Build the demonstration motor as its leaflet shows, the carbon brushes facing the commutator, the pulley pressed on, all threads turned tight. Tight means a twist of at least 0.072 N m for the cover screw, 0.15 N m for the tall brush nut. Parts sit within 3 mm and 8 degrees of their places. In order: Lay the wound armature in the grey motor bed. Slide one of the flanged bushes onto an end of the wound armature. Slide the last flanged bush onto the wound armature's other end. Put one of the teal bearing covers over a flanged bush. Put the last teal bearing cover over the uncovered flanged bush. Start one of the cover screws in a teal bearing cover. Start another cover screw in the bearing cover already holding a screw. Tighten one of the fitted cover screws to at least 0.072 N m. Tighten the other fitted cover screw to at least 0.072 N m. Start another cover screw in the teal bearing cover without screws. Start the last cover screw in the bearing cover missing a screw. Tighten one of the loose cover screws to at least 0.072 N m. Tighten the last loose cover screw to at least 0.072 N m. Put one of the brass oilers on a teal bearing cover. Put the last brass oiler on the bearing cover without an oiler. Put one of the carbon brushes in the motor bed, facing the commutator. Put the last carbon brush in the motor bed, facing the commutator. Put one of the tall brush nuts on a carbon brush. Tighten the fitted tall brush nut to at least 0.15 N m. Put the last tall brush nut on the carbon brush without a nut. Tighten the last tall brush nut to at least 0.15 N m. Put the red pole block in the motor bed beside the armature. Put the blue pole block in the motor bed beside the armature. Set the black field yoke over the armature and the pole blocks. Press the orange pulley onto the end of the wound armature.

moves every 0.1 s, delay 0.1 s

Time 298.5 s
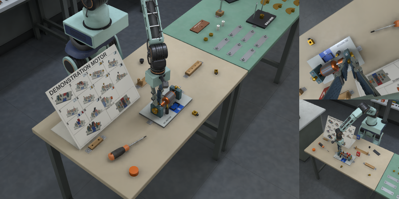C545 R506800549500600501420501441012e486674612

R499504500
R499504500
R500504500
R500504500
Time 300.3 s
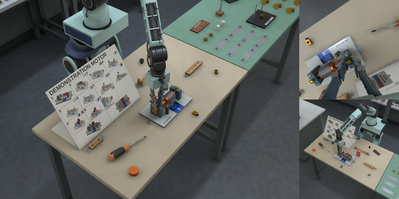C545 R506803549500600501420501441024e486675611

R501487500500498500500
R506480505500495500500
R517480517500488500500
R529486529500481500500
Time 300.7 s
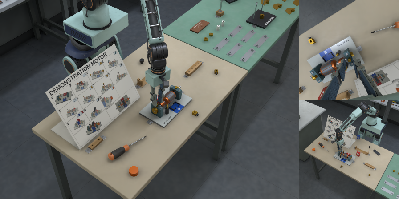C545 R507798550500600501422501437024e485672613

R537496537500475501500
R541503541500470501500
R543505542500466500500
R542505542500463500500
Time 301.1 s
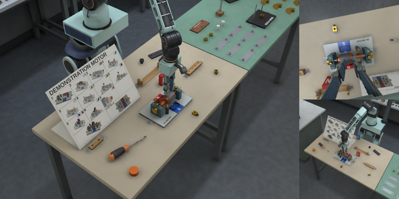C545 R522796565500600500450500413024e487669621

R543506542501460500500
R544506543501459500500e513507513
R542505541500459500500e514508513
R542506543500458499500e513509510
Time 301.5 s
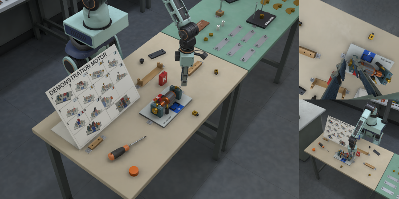C545 R541798583499600500507501400024e492671627

R541506541501459499500e513511508
R543505542501459500500
R543505542500460500500
R542506541500463499500
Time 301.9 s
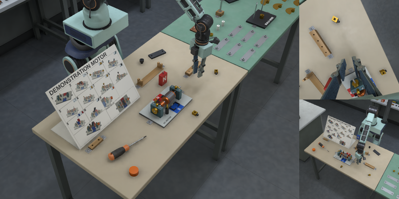C545 R560800602499600501566501425024e499676632

R542506541500466499500
R540508539500470499500
R535514535501475499500
R527520527501481499500
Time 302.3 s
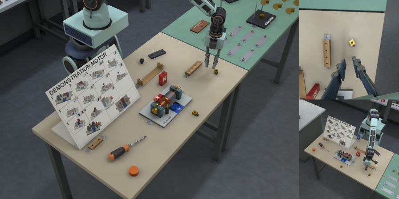C545 R578803620499600500595501469024e507686636

R516523516500487499500
R508519507500493499500
R503511502500497499500
R501504500
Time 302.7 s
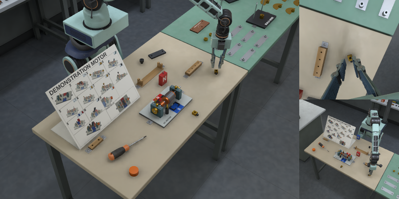C545 R587812628499600500600501490024e513697638

R499501500
R499501500
hold
hold
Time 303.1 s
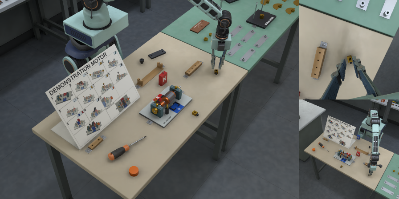C545 R587813628499600500600501491024e513697638

R501509500500500500506
R502517500500499500500
R501518501
R501512500
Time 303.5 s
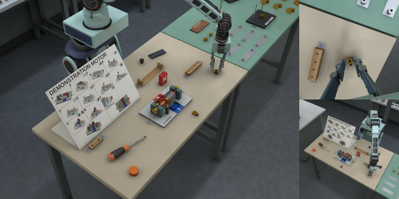C545 R587818628499600500600501492030e514700638

R500506500
hold
hold
hold
R500500500500500500470
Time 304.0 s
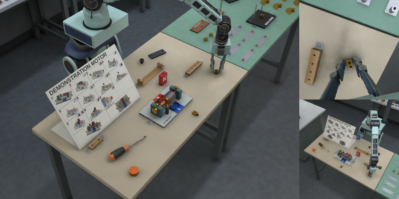C545 R587820628499600500600501492030e515702638

hold
hold
hold
hold
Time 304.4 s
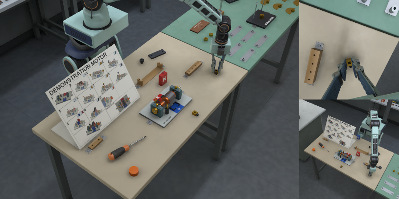C545 R587820628499600500600501492018e515702638

hold
R499494499500502500500
R498484498500504500500
R492475491500509500500
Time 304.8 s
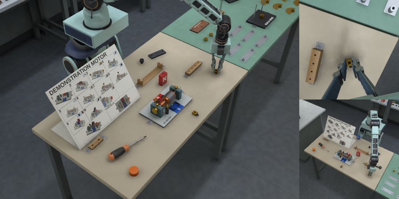C545 R587818628499600500599501490017e514702638

R482471479500516500500
R473475467501522500500e483468491
R466482460501528501500
R461488455500534501500
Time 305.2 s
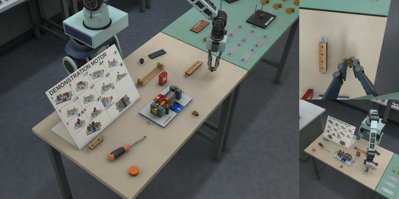C545 R578807617500600501593500463017e509689636

R460491454500537501500
R460492454500538501500
R461493455500539501500
R461492455500540501500
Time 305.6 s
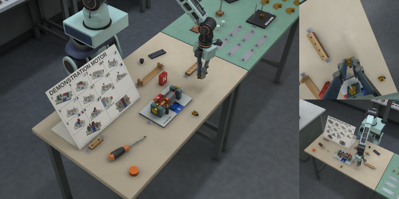C545 R560803597500600501558501419017e501679630

R460491453500542501500
R460492453500541501500
R461492454500539501500
R460492454499537501500e491497489
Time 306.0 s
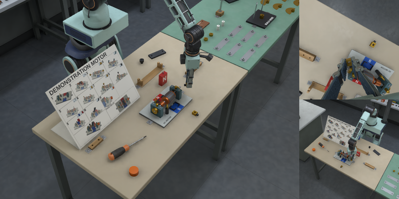C545 R543800577500600501499501400017e494675624

R460492455499534501500e492498489
R461493456499531500500e491500485
R465495459500525500500e491502483
R472501468500518501500
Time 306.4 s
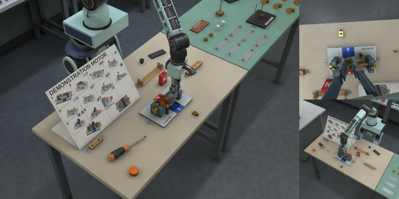C545 R526797558500600501451501413017e490674618

R483510480499512501500
R491513490499506500500
R497508496
R499503499500500500500
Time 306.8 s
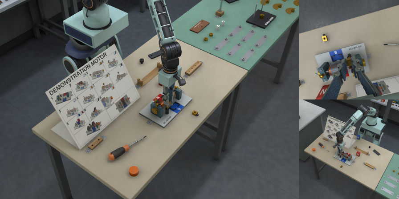C545 R519800550500600501438500422017e489677612

hold
hold
hold
R501502501
R501504501
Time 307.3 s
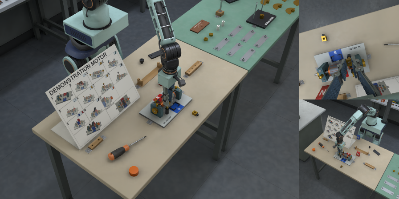C545 R519801550499600501438500421017e489677612

R500505501
R500505500
R500505500
R500505500
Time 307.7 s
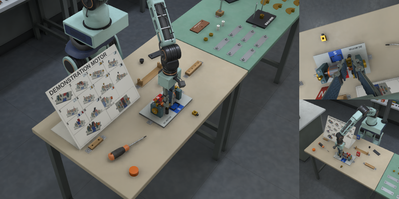C545 R519803550499600501438500421017e489678611

R500505500
R500505500
R500505500
R500506500
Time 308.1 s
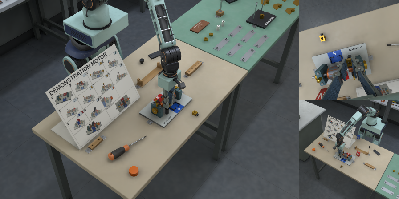C545 R519805550499600501438500421017e490679610

R500506500
R500505500
R500505501
R500505501
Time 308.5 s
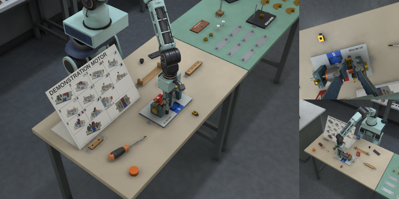C545 R519808550499600501438500421017e490681610

R500505500
R501505500
R500504500
hold
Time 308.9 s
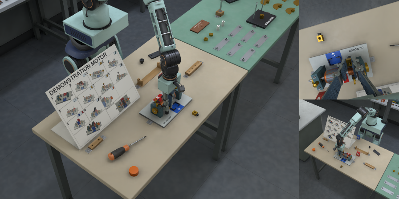C545 R519809550499600501438500421017e491682609

hold
R500500500
hold
hold
hold
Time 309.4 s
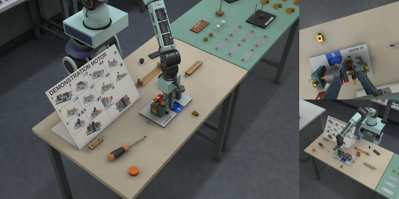C545 R519809550499600501438500421017e491682609

R500500500500500500510
R500500500500500500505
hold
hold
R500497500
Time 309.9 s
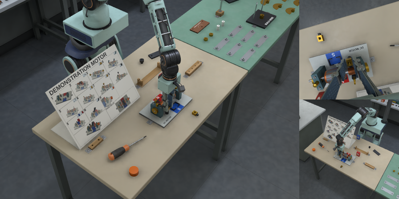C545 R519809550499600501438500421022e491682609

R500487500
R505478501500501500500
R519476502
R534484502500501500500
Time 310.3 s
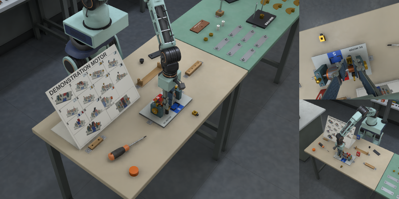C545 R520804550500600501438500422022e490679611

R547502503500502500500
R552516503500502500500
R550520503500502500500
R542520503
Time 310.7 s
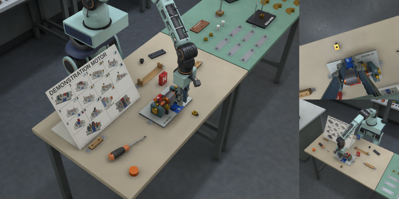C545 R538803551499600501436500423022e497687612

R526521502500501499500
R513518501
R505511500
R501504500
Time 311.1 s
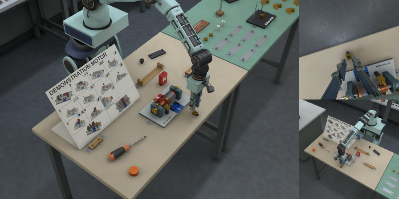C545 R551812552499600501434500425022e503700611

hold
hold
R500500499500500500508
hold
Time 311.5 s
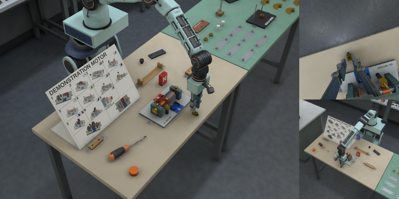C545 R551813552500600501434501425022e503701611

R500500500
hold
hold
R500507499
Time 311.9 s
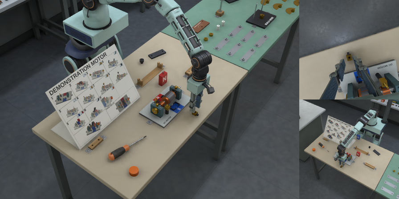C545 R551813552500600501434500425030e503701611

R500516499500501500500
R500518499
R500514500
R500508500
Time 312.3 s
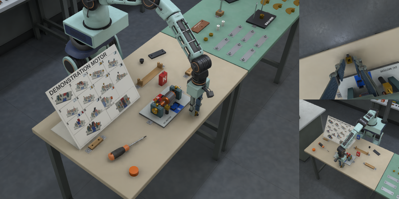C545 R552819552499600501434500425030e503704609

hold
hold
hold
R500499500499500500470
hold
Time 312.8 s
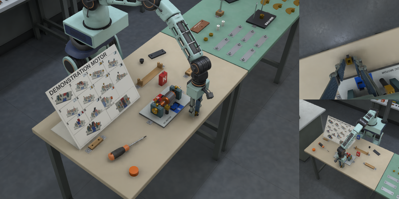C545 R551820552500600501434501425030e504706609

R500500500
hold
hold
hold
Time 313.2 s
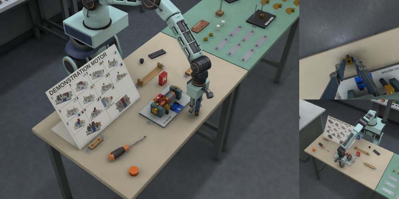C545 R551820552499600500434500425030e504705610

hold
hold
hold
hold
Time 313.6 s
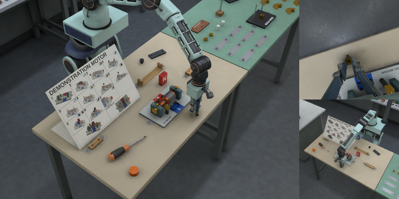C545 R551820552500600500434500425017e504705610

R499496500
R498485500
R493474502
R482465504500499500500
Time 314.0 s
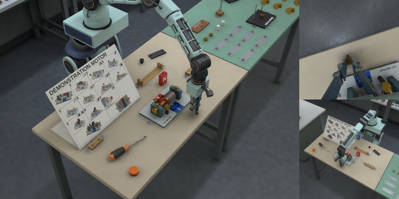C545 R551816552500600500434500425017e503703610

R468464506501498500500e486456512
R454470509e481454512
R446477511501499501500
R442483511500498501500
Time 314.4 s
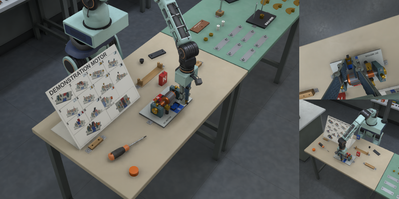C545 R532801556501600500435501424017e494680616

R442487511500498501500
R446490511
R456495508501499501500
R470506505
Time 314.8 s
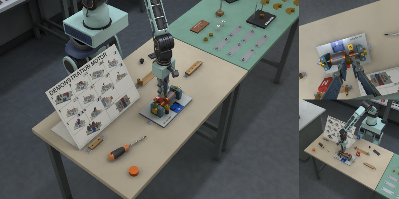C545 R511797560501600500437501422017e484668618

R483513503
R493510501
R498504500
hold
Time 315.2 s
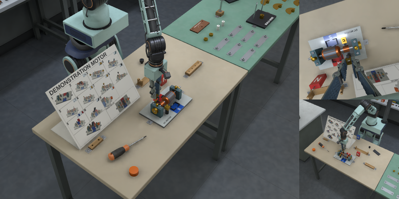C545 R504800561500600501437501422017e481666616

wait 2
R501501500
R501504500
R501505500
R501505500
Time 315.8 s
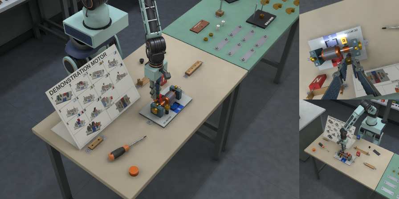C545 R505801561500600501437501422017e482667616

R500505501
R500506501
R500506500
R500505499
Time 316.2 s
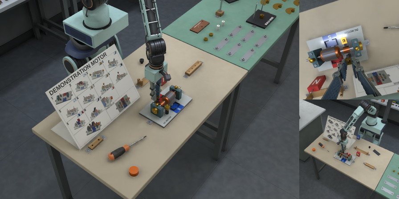C545 R505804561500600501437501422017e483669614

R500505500
R500505500
R499505500
R500505500
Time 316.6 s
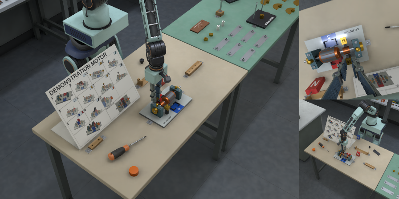C545 R505806561500600501437501422017e483670614

R500507500
R500506500
R500505500
R500505500
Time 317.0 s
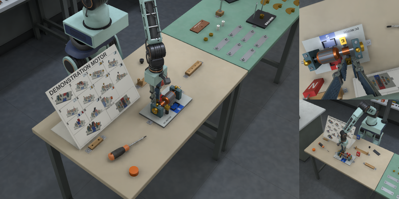C545 R505809561500600501437501422017e484671612

hold
R501503500
hold
R500500500
hold
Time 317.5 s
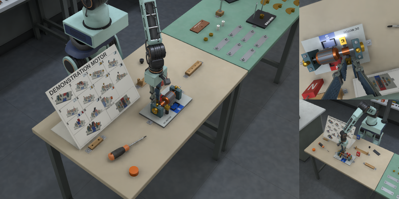C545 R505809561500600501437500422017e484672612

hold
hold
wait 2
R500500500500500500510
R500500500500500500505
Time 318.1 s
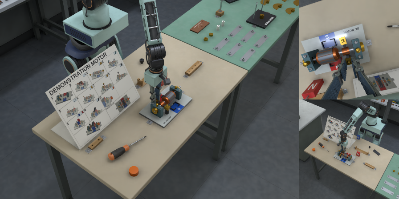C545 R505809561500600501437501422017e484671612

hold
hold
R501496500
R501484500
